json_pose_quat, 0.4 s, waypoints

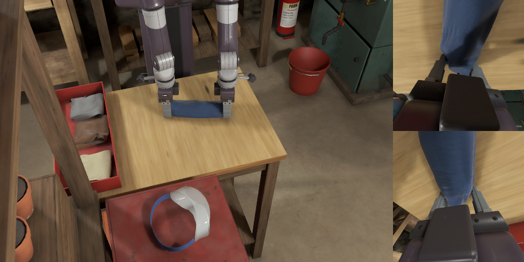R 460 -101 813, 0 0 -100, 97 -24 0, 58. L 518 110 813, 1 0 -100, -97 25 -1, 58. Base. Camera 1555 -219 1874, -66 14 -74, 23 97 -3
{"right": {"position": [0.460, -0.101, 0.813], "rotation": [0.001, 0.788, 0.616, -0.002], "gripper": 0.058}, "left": {"position": [0.518, 0.110, 0.813], "rotation": [0.006, -0.614, 0.789, -0.003], "gripper": 0.058}, "base": [0.000, 0.000, 0.000]}

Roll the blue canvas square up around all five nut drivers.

{"right": {"position": [0.456, -0.100, 0.812], "rotation": [0.001, 0.787, 0.617, -0.006], "gripper": 0.048}, "left": {"position": [0.515, 0.111, 0.812], "rotation": [0.005, -0.614, 0.790, 0.000], "gripper": 0.047}}
